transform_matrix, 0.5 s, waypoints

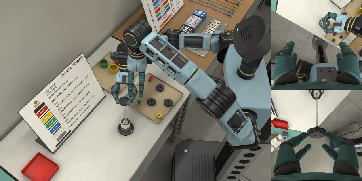R 533 42 278, 2 64 -77, -100 3 0, 45, tips 18 -30 131, 19 31 131, -19 23 130, -19 -23 130. L 469 100 516, 0 0 -100, 0 -100 0, 112, tips 19 66 131, 19 -66 131, -19 -66 131, -19 66 131. Base. Camera 421 740 1331, 5 -58 -81, -100 -9 0
right matrix: -0.020 -1.000 0.017 0.533 -0.767 0.026 0.641 0.042 -0.641 0.000 -0.767 0.278; gripper: 0.045; thumb: 0.018 -0.030 0.131; index: 0.019 0.031 0.131; middle: -0.019 0.023 0.130; ring: -0.019 -0.023 0.130
left matrix: 1.000 0.000 -0.002 0.469 0.000 -1.000 -0.001 0.100 -0.002 0.001 -1.000 0.516; gripper: 0.112; thumb: 0.019 0.066 0.131; index: 0.019 -0.066 0.131; middle: -0.019 -0.066 0.131; ring: -0.019 0.066 0.131
base: 0.000 0.000 0.000

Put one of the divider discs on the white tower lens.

right matrix: -0.021 -1.000 0.017 0.533 -0.768 0.027 0.640 0.042 -0.640 0.000 -0.768 0.158; gripper: 0.030; thumb: 0.018 -0.025 0.130; index: 0.019 0.024 0.130; middle: -0.019 0.024 0.130
left matrix: 1.000 0.000 -0.002 0.469 0.000 -1.000 -0.001 0.100 -0.002 0.001 -1.000 0.515
